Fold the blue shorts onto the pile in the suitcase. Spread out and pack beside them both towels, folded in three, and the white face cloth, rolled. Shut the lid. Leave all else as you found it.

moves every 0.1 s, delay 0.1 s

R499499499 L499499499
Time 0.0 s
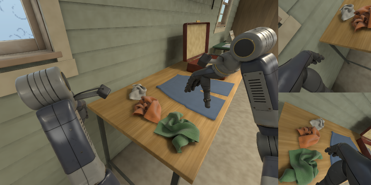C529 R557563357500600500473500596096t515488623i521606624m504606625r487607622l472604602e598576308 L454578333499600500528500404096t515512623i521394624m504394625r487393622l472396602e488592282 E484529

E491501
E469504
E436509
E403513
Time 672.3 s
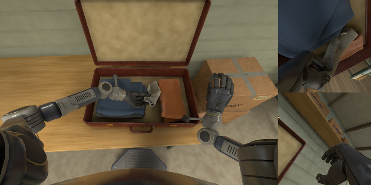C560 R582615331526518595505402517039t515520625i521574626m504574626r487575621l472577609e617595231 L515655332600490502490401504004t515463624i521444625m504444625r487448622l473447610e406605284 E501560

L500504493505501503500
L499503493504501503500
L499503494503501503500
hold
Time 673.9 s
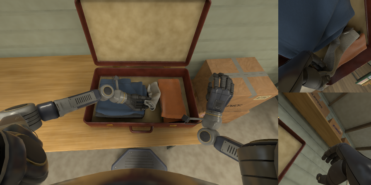C560 R582614331526518595505402517039t515520625i521574626m504574626r487575621l472577609e617595231 L515656329600498498498400497004t515463624i521444625m504444625r487448622l473447610e404601287 E501560

L500490504498502505500
L500489505498502505500
L500487505498502505500e501478520
L500486506498502506500
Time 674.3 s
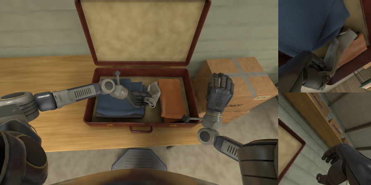C560 R582615331526518595505402517039t515520625i521574626m504574626r487575621l472577609e616595231 L515653331600504496504400499004t515463624i521444625m504444625r487448622l473447610e404595293 E501560

L500486507498502506500
L501485509498502506500
L501484509498502507500
L500484511498502508500
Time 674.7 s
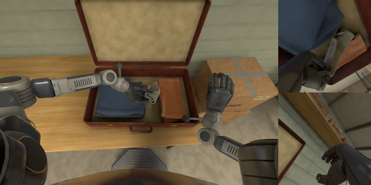C560 R582614331526518595505402517039t515520625i521574626m504574626r487575621l472577609e617594231 L515647335599514493514401503004t515463624i521443625m504444625r487448622l473447610e406585301 E501560

L500484512497503508500
L501483513498503508500
L502482513500503508500
L501483515501503509500
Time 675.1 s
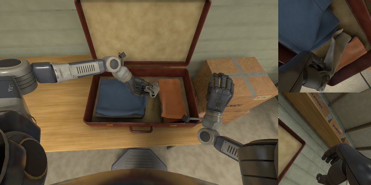C560 R582614331526518595505402517039t515520625i521574626m504574626r487575621l472577609e617594231 L516641340596526488526404505004t515462624i521443625m504443625r487448622l473447610e411575309 E501560

L501482517502503510500e518474515
L501482518502503510500e521473515
L501483518501503509500
L501484518501504509500
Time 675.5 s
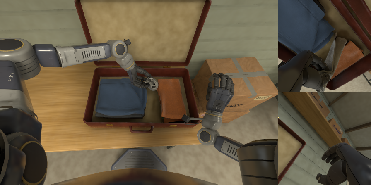C560 R582614331526518595505402517039t515520625i521574626m504574626r487575621l472577609e617594231 L516634348591540485540409502004t515462624i521443625m504443625r487448622l473447610e418564315 E501560

L502485518501504509500
L502486518502503508500
L501487517502502508500
L501488515502502508500
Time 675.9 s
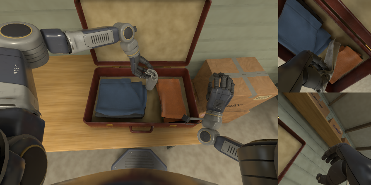C560 R582614331526518595505402517039t515520625i521574626m504574626r487575621l472577609e616594230 L516628356583552481552415498004t515462624i521443625m504443625r487448622l473447610e428557319 E501560

L501489514502502507500
L501490514502502507500
L500491513502502506500
L500492512502502506500e520492502
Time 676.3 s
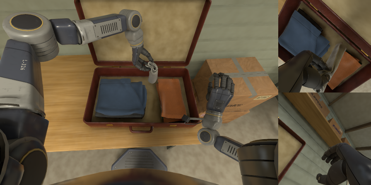C560 R582614331526518595505402517039t515520625i521574626m504574626r487575621l472577609e616594230 L517624363576562480562422494004t515461624i521442625m504443625r487448622l473447610e437553321 E501560

L500493511501501506500e522492502
L501494510501501505500
L500495509501501504500
L500495507501501504500
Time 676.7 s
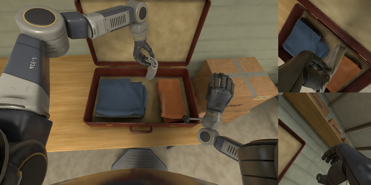C560 R582615331526518595505402517039t515520625i521574626m504574626r487575621l472577609e616594230 L517621369570569479569428490004t515461624i522442625m504443625r487448622l473447610e447550322 E501560

L500496506502501503500
L499497503501501502500
Lm500505498
hold
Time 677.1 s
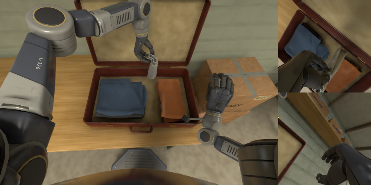C560 R582615331526518595505402517039t515520625i521574626m504574626r487575621l472577609e616594230 L517620372567572479571431489004t515461624i522442625m504443625r487448622l473447610e450550322 E501560

hold
hold
hold
L498500498
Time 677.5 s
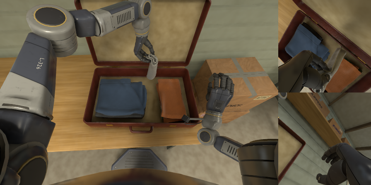C560 R582615331526518595505402517039t515520625i521574626m504574626r487575621l472577609e616594230 L517620372566572479571431489004t515461624i522442625m504443626r487448622l473447610e450550322 E501560

hold
hold
hold
hold
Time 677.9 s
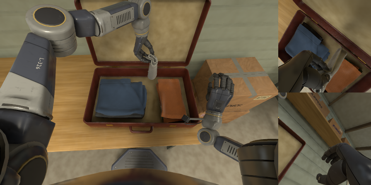C560 R582615331526518595505402517039t515520625i521574626m504574626r487575621l472577609e616594230 L517620372566572479571431489004t515461624i522442625m504443626r487448622l473447610e450550322 E501560

hold
hold
hold
hold
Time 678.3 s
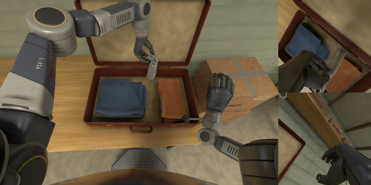C560 R582615331526518595505402517039t515520625i521574626m504574626r487575621l472577609e616594230 L517620372566572479571431489004t515461624i522442625m504443626r487448622l473447610e450550322 E501560

hold
hold
hold
hold
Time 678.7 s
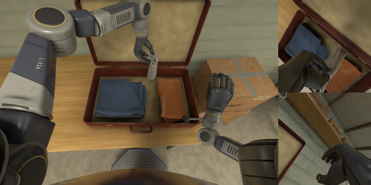C560 R582615331526518595505402517039t515520625i521574626m504574626r487575621l472577609e616594230 L517620372566572479571431489004t515461624i522442625m504443626r487448622l473447610e450550322 E501560

hold
hold
L497501499500500501500
L496504499500501502500
